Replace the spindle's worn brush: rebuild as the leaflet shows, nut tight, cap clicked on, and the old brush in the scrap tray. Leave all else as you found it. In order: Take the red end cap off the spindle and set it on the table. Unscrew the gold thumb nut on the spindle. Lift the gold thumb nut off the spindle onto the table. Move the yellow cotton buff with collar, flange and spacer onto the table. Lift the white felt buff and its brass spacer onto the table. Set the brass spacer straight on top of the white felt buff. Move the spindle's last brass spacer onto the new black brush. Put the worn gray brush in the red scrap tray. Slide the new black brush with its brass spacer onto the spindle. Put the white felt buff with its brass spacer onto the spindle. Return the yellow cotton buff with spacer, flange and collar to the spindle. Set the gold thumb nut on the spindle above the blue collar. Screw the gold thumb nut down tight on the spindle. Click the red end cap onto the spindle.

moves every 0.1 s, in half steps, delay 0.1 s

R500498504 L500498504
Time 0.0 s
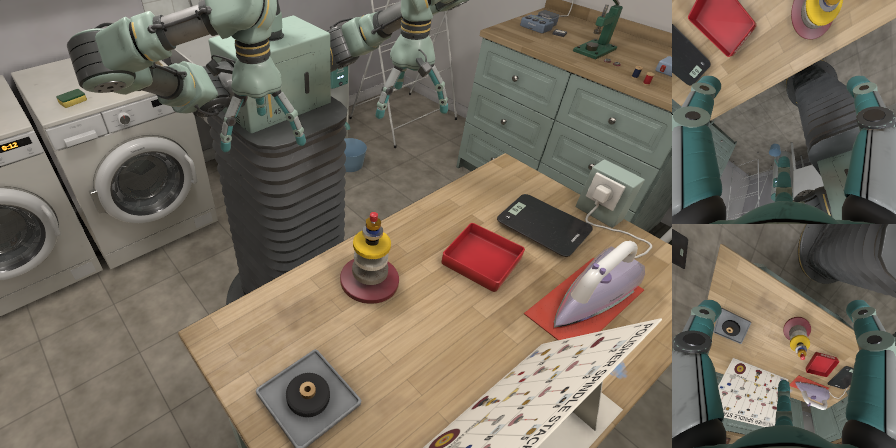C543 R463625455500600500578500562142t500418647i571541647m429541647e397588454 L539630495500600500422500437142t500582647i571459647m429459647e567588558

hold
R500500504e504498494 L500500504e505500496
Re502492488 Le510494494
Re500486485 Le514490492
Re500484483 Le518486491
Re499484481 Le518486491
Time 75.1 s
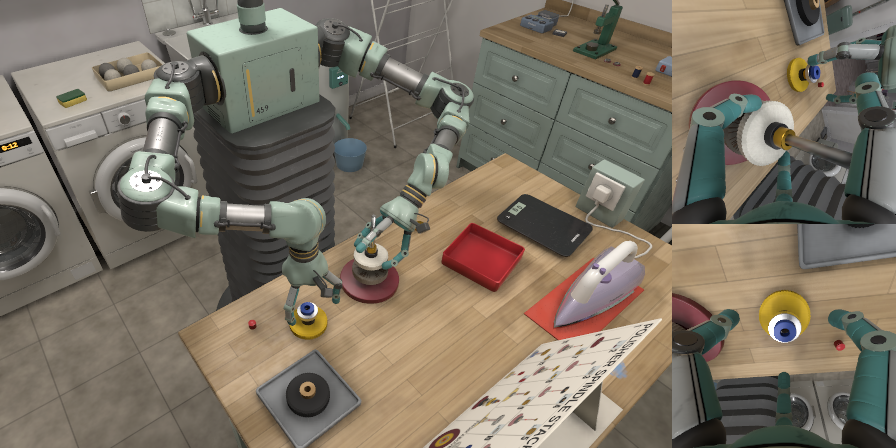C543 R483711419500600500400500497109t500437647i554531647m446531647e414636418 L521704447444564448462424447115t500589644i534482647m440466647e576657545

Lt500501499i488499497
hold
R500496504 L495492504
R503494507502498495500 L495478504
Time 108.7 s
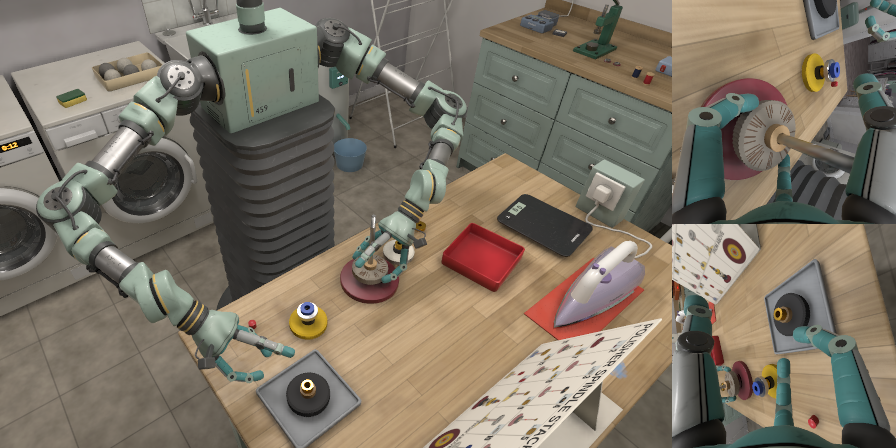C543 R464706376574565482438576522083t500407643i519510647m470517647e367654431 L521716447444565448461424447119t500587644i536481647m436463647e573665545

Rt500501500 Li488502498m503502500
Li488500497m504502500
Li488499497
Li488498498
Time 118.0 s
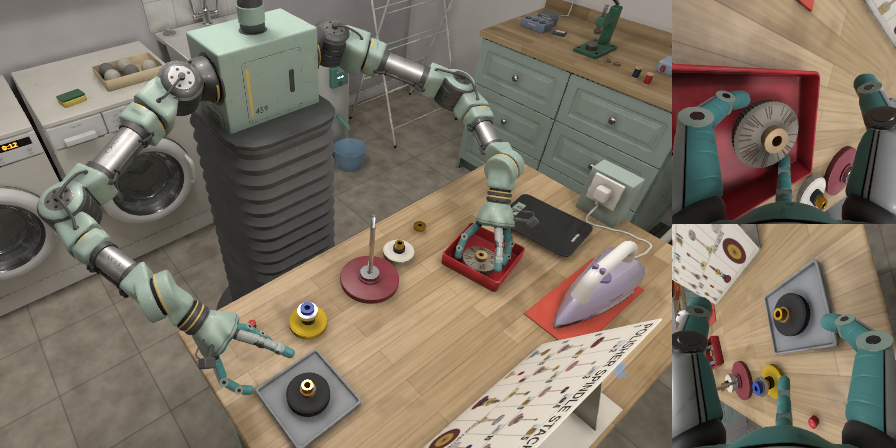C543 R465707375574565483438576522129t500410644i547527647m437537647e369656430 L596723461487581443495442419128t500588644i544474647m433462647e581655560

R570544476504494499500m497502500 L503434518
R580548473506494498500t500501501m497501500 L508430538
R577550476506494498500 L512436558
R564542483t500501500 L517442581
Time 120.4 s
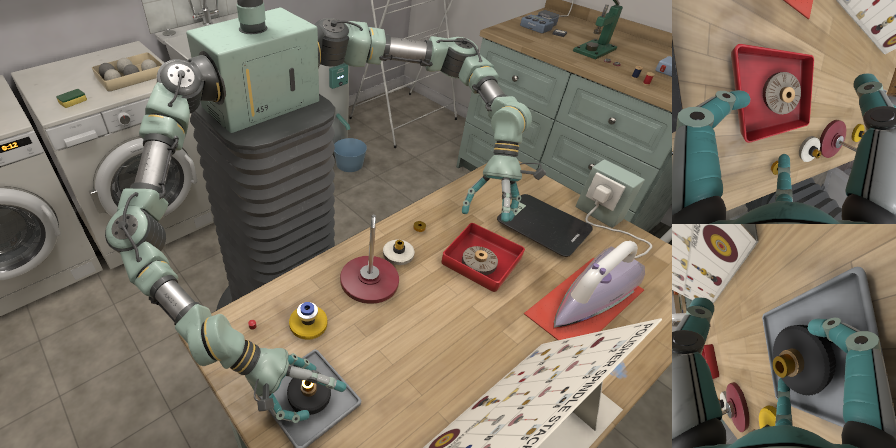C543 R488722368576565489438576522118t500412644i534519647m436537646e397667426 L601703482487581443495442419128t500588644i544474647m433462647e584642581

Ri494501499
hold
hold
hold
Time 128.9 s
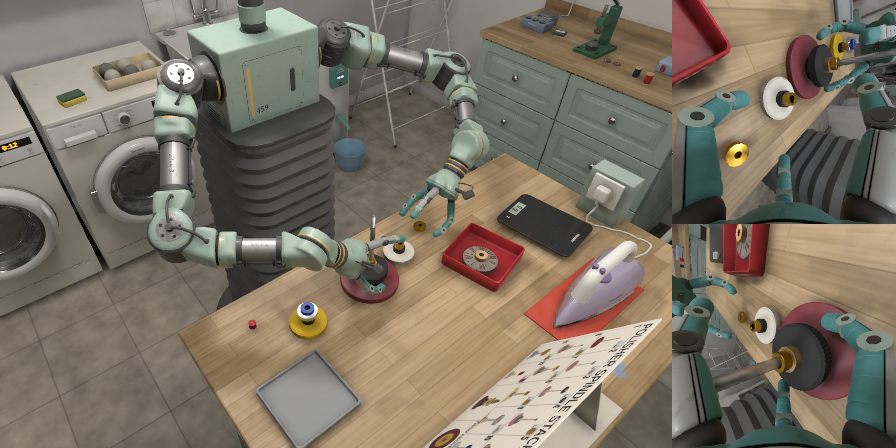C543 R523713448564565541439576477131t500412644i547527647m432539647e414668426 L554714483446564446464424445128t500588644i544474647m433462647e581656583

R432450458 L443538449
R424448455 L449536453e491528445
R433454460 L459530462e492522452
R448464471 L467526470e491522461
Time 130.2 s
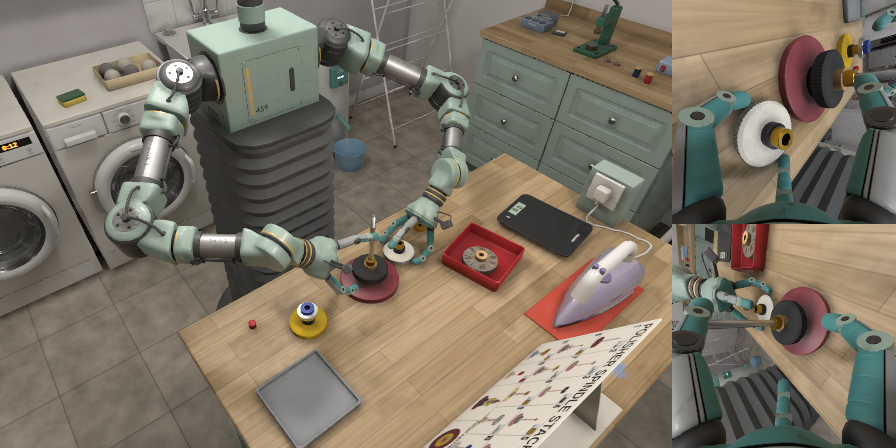C543 R508703438564565541439576477131t500412644i547527647m432539647e400660423 L541725471446565446464424445126t500588644i542476647m434462647e579663569

Li492505500m505502501
Li494504500m505502501
Li493504499
Li492504499m503502500
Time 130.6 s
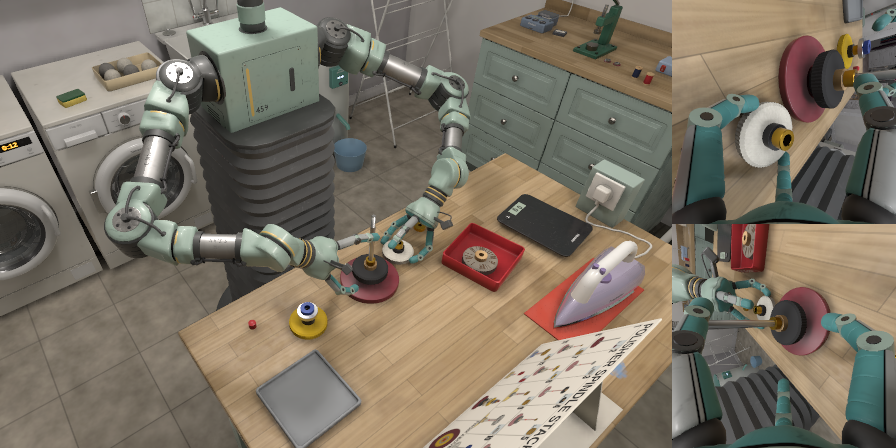C543 R508703438564565541439576477131t500412644i547527647m432539647e400661423 L541725471446565446464424445115t500587644i534481647m440465648e579663569

Li492504499
Li493503499
Li495501499m503502500
Li497498499
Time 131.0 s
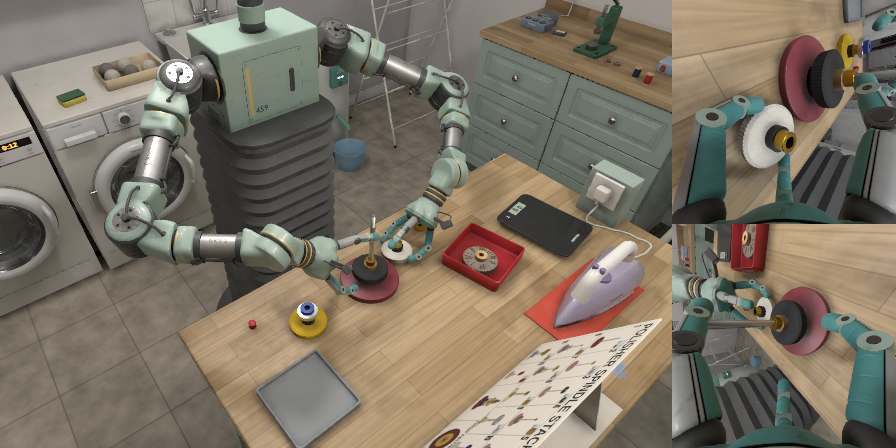C543 R508703438564565541439576477131t500412644i547527647m432539647e400661423 L541725471446565446464424445113t500587644i530484647m438465647e579664569

Li500496499
Li502494499
hold
R498498501t500510503i514508500m504498500 L498492501
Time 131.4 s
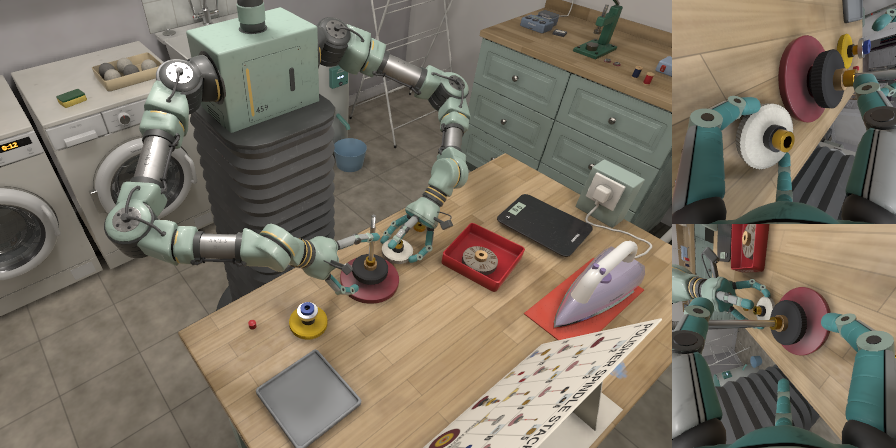C543 R508703438564565541439576477131t500412644i547527647m432539647e400661423 L541725471446565446464424445116t500587644i533478646m439465647e579664569

R492498497497500503500t500513503m505498500 L498478501i499505501
R486500493493500509500t500512502m505498500 L498456501i499507502
R476502484487498520500t500508500m504498500 L497422499i500509502
R467504477481498529500t500503500i498499500 L498396494498502501500i497507501
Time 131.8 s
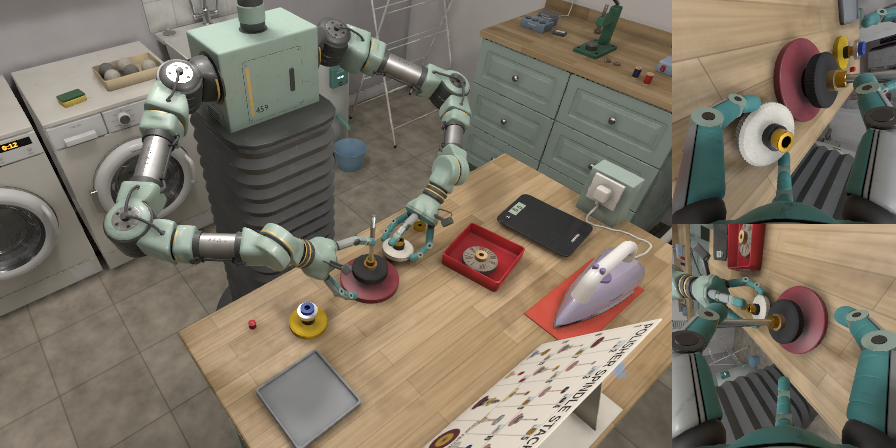C543 R506704437561569539436572474127t500427647i561535647m438536647e400658423 L541719471446565446464424445114t500587644i535484648m440466647e580661570

R461506472477498535500t500507502i490494502m509495502 L495374487i495503499
R458506469475498536500t500502501i498499501m503498501 L494370481i498497499m501501500
R458508469474498536500t500501499i503502499m498501499 L493366477500502500500i500495499
R458506469474498536500m496502499 L492368475500504500500
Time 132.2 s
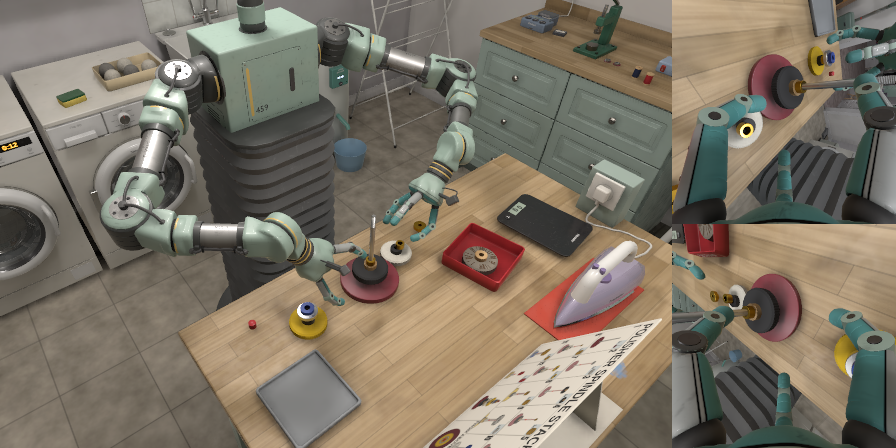C543 R499706431545584530423554465119t500430647i557533648m442533648e402650420 L541698468446564446464424446110t500587644i531484647m442467647e583651569

R460508469474498538500t500499499 L492366475i501497500
R460508469476498537500 L490366476500504500500t500500501
R460508471476498537500i501500500 L488368475
R458508471476498537500 L482372471500502500500t500501500
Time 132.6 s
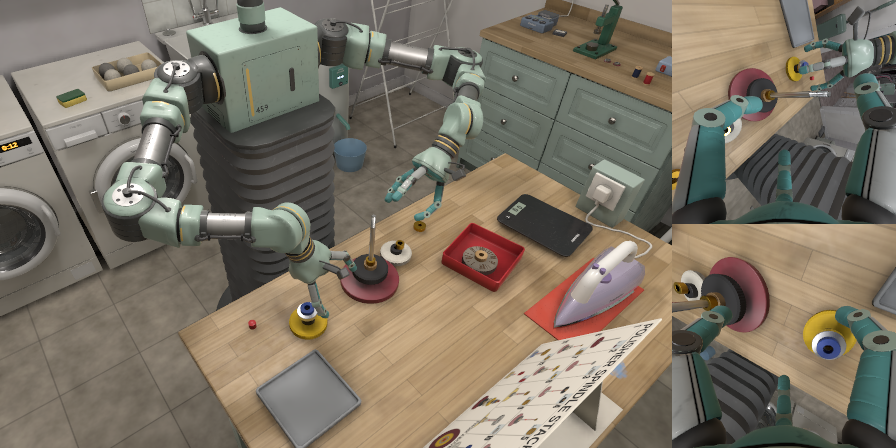C543 R492708425526595517415531458124t500429646i561535646m440535647e406642418 L540676463445564447463424447112t500588645i532482647m442467647e584640564

R458508471474498536500 L461394455500504500500t500503499e494442431
R461508472475498536500 L436422442
R469506476479498530500 L414460429
R476502482485498521500 L407488429500502500500
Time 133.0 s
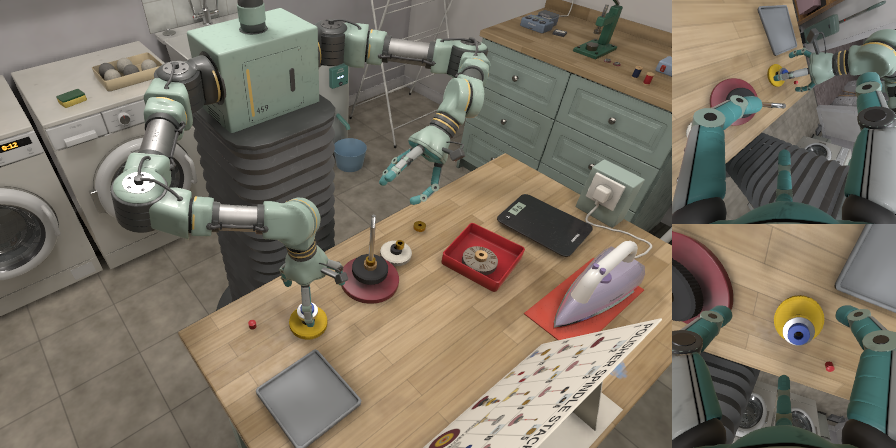C543 R485710420505600504411507454125t500429646i561535647m439535647e412636418 L531662454444564448462424447114t500591644i532482647m442467647e583632552

R485500489492500512500 L427514445
L453528467
L478524489t500499500
hold
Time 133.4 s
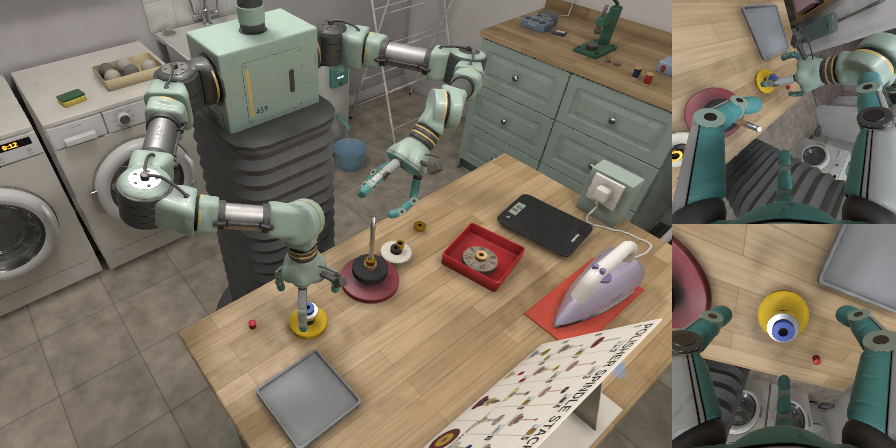C543 R483710418500600500411500454125t500429646i561535647m439535647e414635418 L521665446443565449462424447114t500590644i532482647m442467647e580633543

hold
hold
L499498503
hold
hold
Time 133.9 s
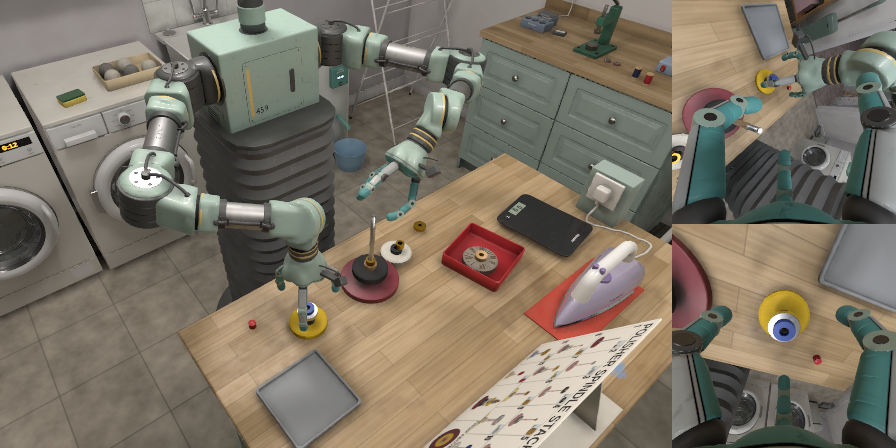C543 R483710418500600500411500454125t500429646i561535647m439535647e414634418 L521666447443564448462424447113t500590644i532482647m442467647e580634543

R500498504
hold
hold
hold
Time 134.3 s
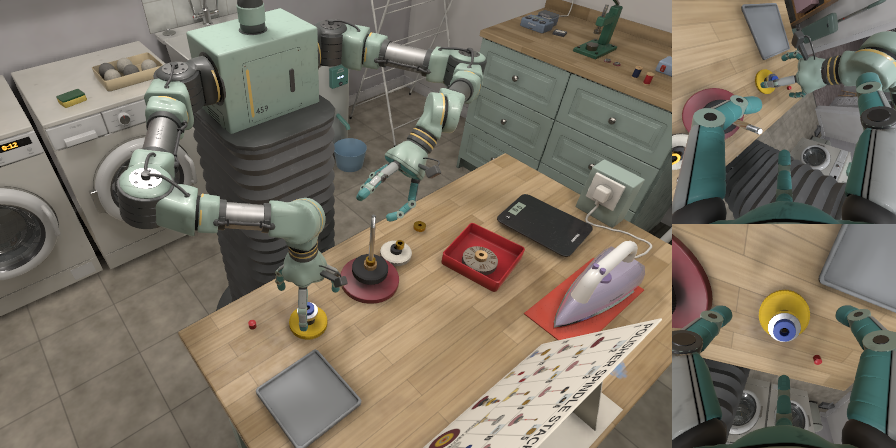C543 R483710419500600500411500454125t500429646i561535647m439535647e414635418 L521666446443564448462424447113t500590644i532482647m442467647e580634543

hold
L510512515
L523528530500498500500
L543550554503496501500
L557566572503494501500
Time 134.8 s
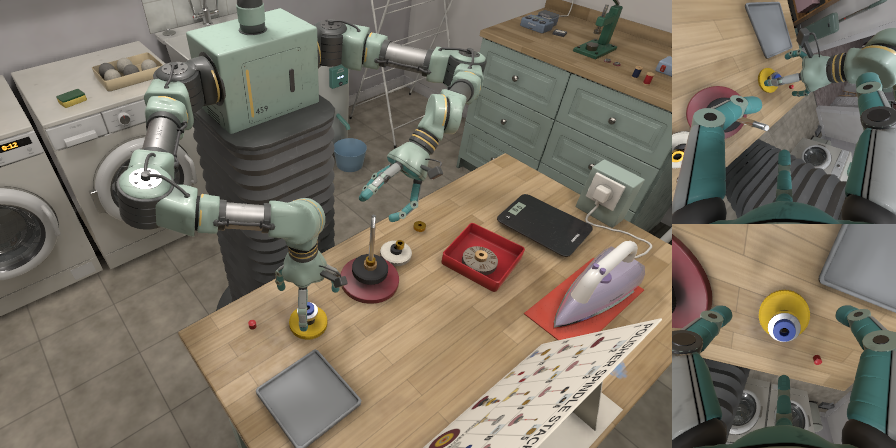C543 R483710418500600500411500454125t500429646i561535647m439535647e414635418 L525670450444564448462424447113t500590644i532482647m442467647e581636547

L568578585504494500500
L571584588504494500500
L571586588504496500500
L571586588504494500500
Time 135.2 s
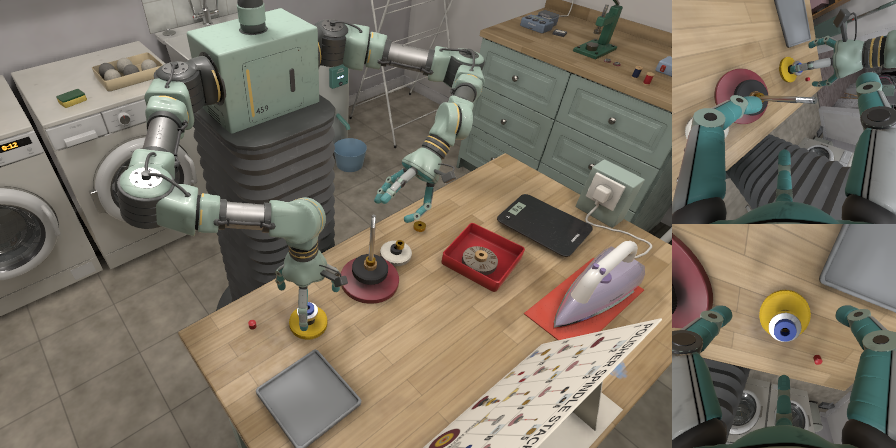C543 R483710419500600500411500454125t500429646i561535647m439535647e414635418 L537683464445565448464425444113t500590644i532482647m442467647e584643564

L571584588504494500500
L571584586504494500500
L571582586504494500500
L567580583
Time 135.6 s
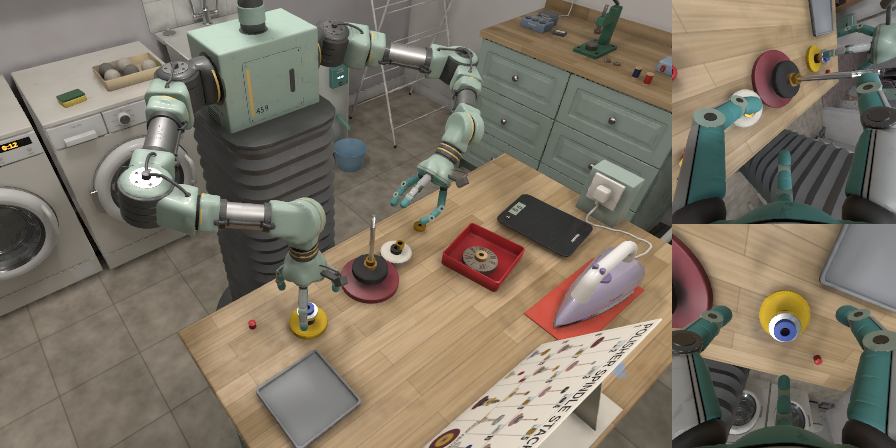C543 R483710419500600500411500454125t500429646i561535647m439535647e414635418 L549698479447566447467426441113t500590644i532481647m442467647e584648580

L556566570503496501500
L540550553503496501500
L523528530
hold
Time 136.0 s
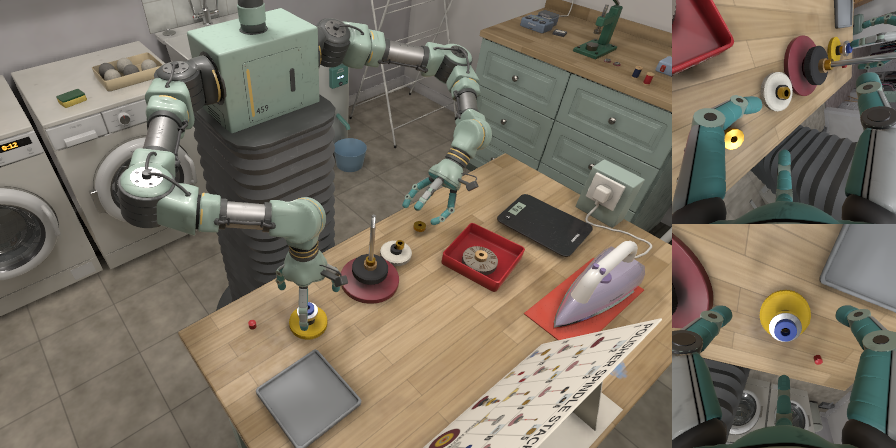C543 R483710419500600500411500454125t500429646i561535647m439535647e414635418 L558708489448566447469427439113t500590644i532481647m442467647e582650588

hold
hold
Li493504500m507503501
Li495503501m511506501
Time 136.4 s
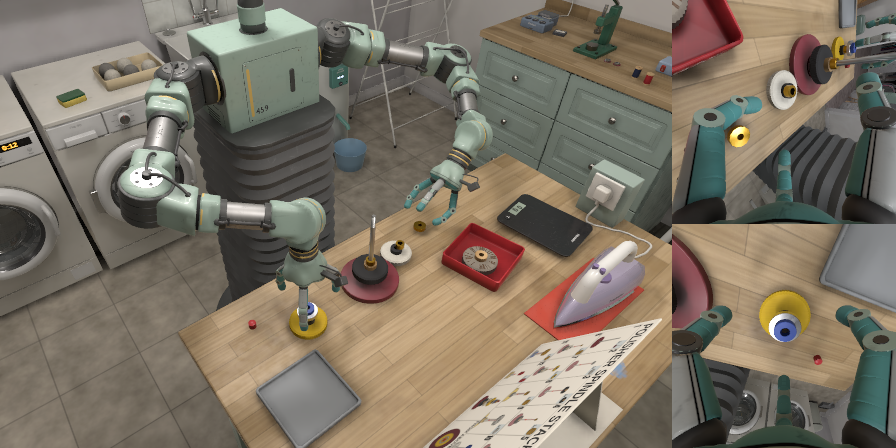C543 R483710419500600500411500454125t500429646i561535647m439535647e414635418 L558709489448567447469427439111t500590644i531482647m443468647e582650588

Li495503501m511506501
Li494504500m511506501
Li493504499m511506500
Lt500501500i493504499m510506500
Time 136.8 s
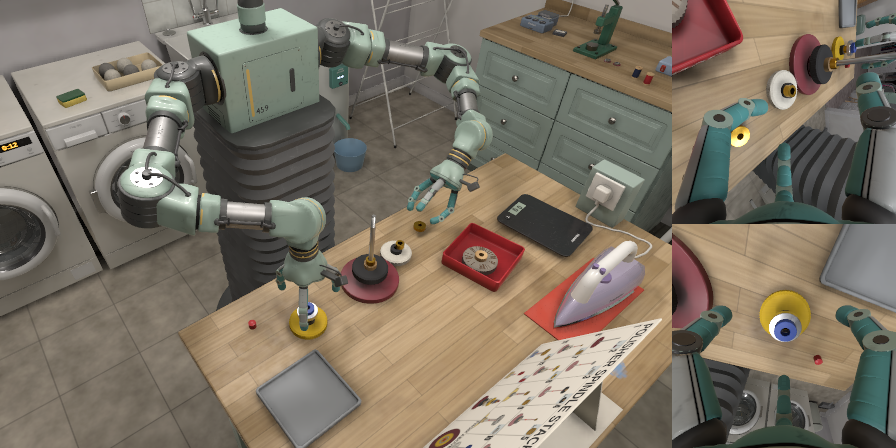C543 R483710419500600500411500454125t500429646i561535647m439535647e414635418 L558709489448567447469427439095t500590643i523487648m457475648e582650588

Li495503499m510506499
Lt500501499m509505498
Lm506503499
Lt500501499
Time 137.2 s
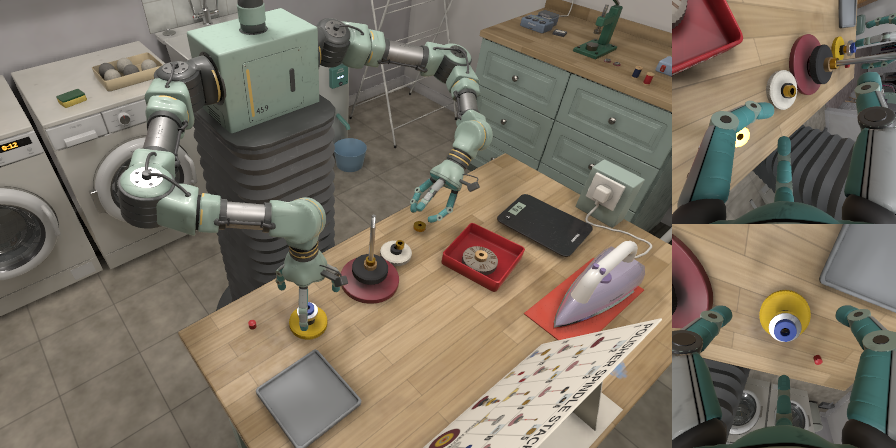C543 R483710419500600500411500454125t500429646i561535647m439535647e414635418 L558709489448567447469427439084t500591643i519489647m468481647e582650588

hold
Lt500501500
hold
L496498500t500501500
L486504491
L474514478
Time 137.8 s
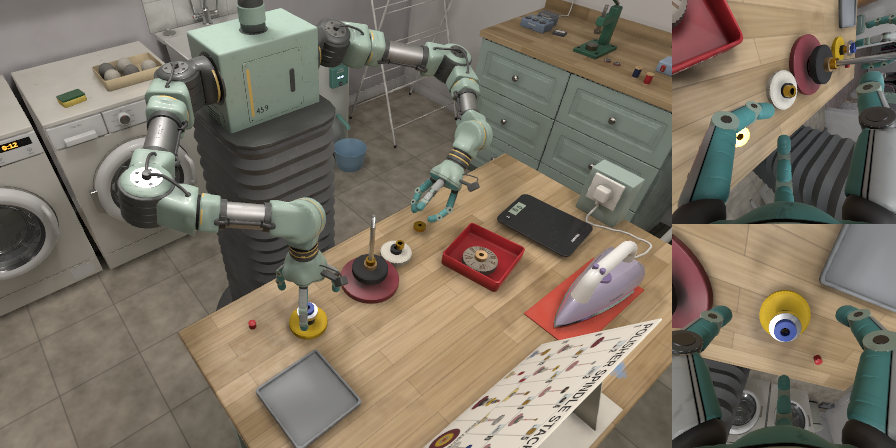C543 R483710419500600500411500454125t500429646i561535647m439535647e414635418 L558709489448567447469427439084t500593642i519489647m469482647e582651588

L457526463e500518452
L447536452
L443538449
L447538452
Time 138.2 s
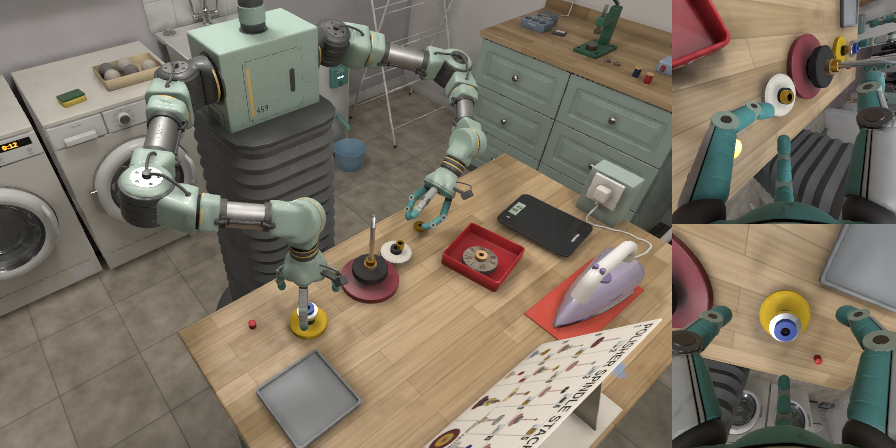C543 R483710419500600500411500454125t500429646i561535647m439535647e414634418 L551714483448567447469427439084t500593642i519489647m469482647e582654580

L457532461
L467526470
L473522476
L477518481
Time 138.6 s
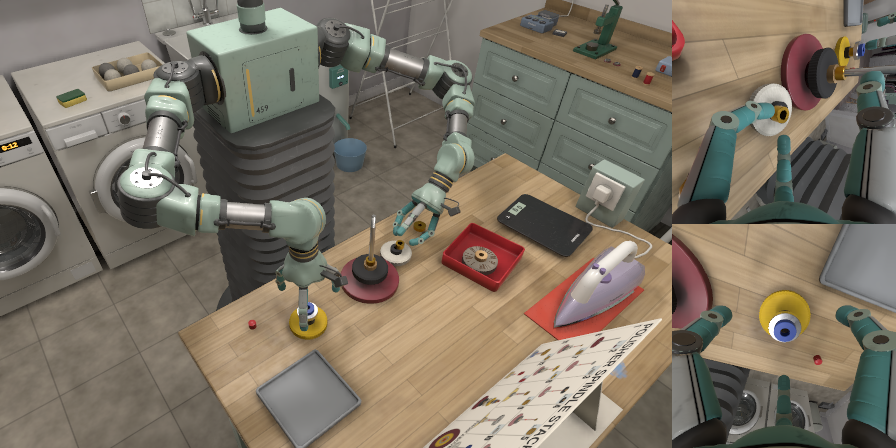C543 R483710419500600500411500454125t500429646i561535647m439535647e414634418 L544719476448567447469427439084t500593642i519489647m469482647e581658574

L484512487
hold
hold
hold
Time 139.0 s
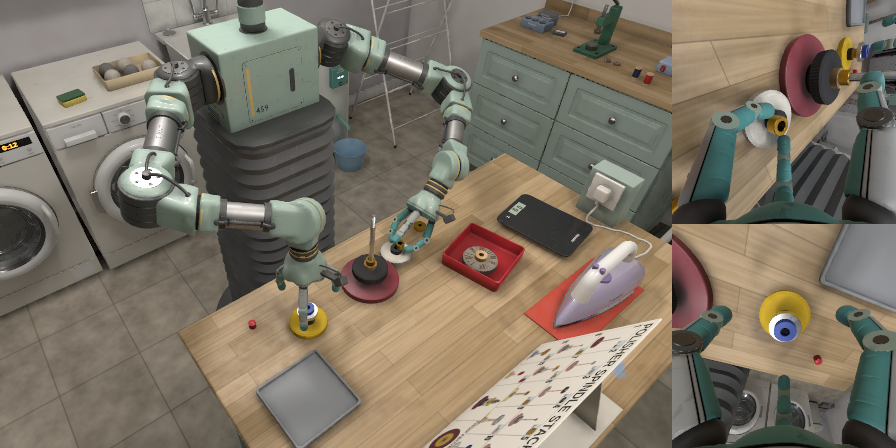C543 R483710419500600500411500454125t500429646i561535647m439535647e414634418 L542722473448567447469427439084t500593642i519489647m469482647e580660571

Li497501500m503502500
Lm503502501
hold
Li498502500m503502500
Li498502501m504502500
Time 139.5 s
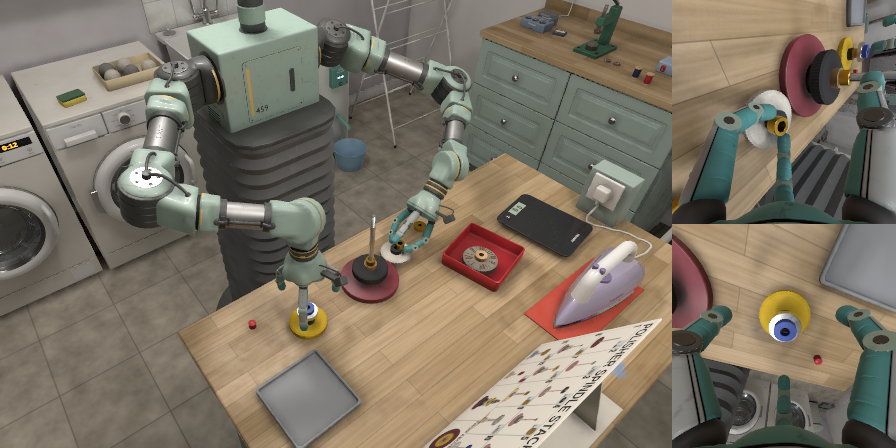C543 R483710419500600500411500454125t500429646i561535647m439535647e414634418 L542722474448567447469427439080t500593642i516491647m472484648e580660572

Li498502501m504502500
Li497501500m504502500
Li497501500m504503499
Li497501500m505503499
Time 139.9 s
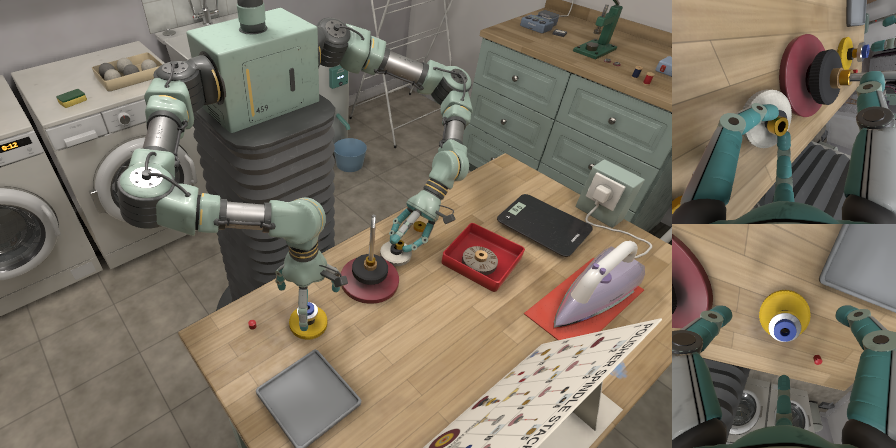C543 R483710419500600500411500454125t500429646i561535647m439535647e414634418 L542722474448567447469427439075t500593642i513492648m475486648e580660572

Lm506503498
Li497501500m506503498
Lm506503498
Lm506502498
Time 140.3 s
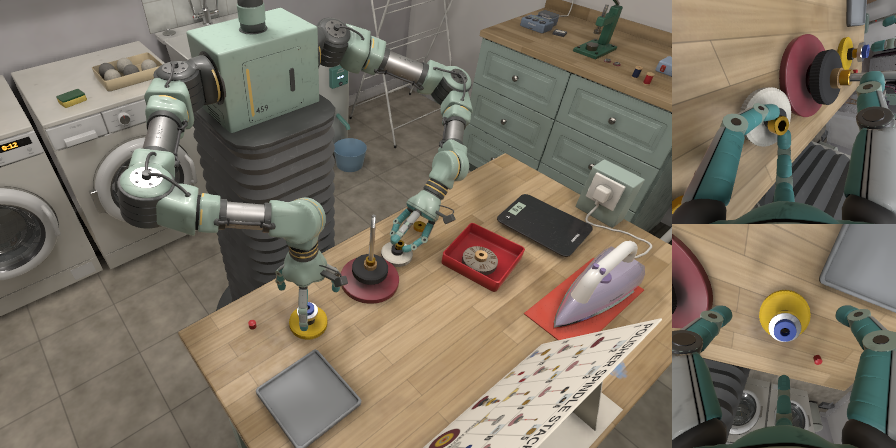C543 R483710419500600500411500454125t500429646i561535647m439535647e414634418 L542722474448567447469427439073t500593642i513493649m478488647e580660572

Li495500500
L496494500i495500499m506501498
L495492498m506501499
L491494495
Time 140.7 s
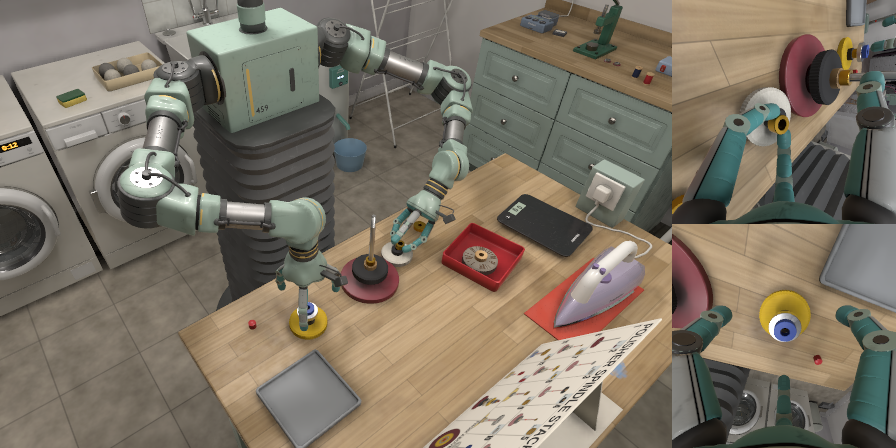C543 R483710419500600500411500454125t500429646i561535647m439535647e414634418 L542721473448567447469427439072t500593642i514494650m479487647e580660571

L488496492
L489502494
L492504497
hold
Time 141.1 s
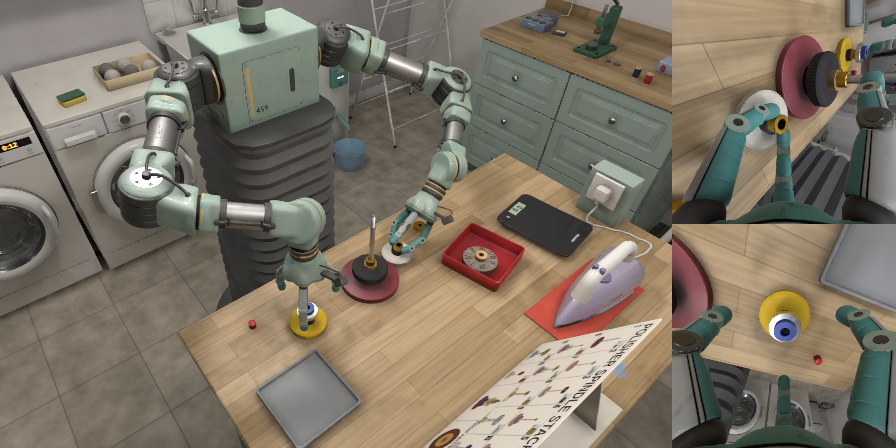C543 R483710419500600500411500454125t500429646i561535647m439535647e414634418 L541722472448567447469427439072t500593642i514494650m479488647e580660570

hold
Lm504500499
hold
hold
Li503499500m497498500
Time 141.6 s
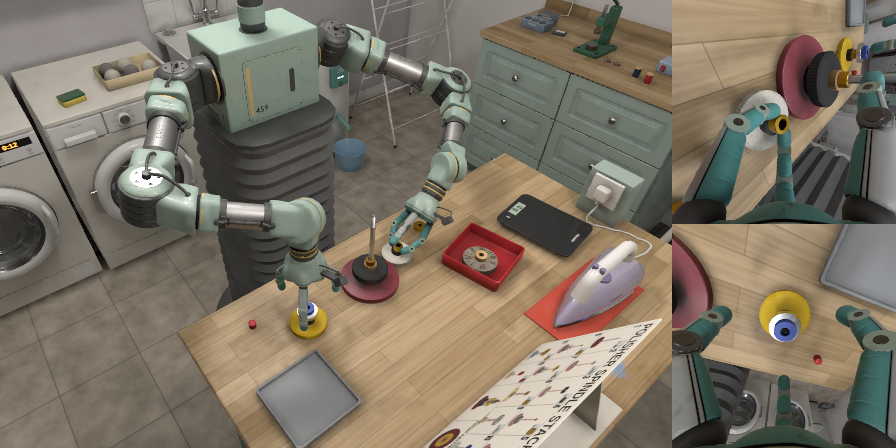C543 R483710419500600500411500454125t500429646i561535647m439535647e414634418 L541722472448567447469427439072t500593642i514494649m479489647e580660570

Lm494497502
Li502498500m494496502
Li502498500
Li502498500m494496502
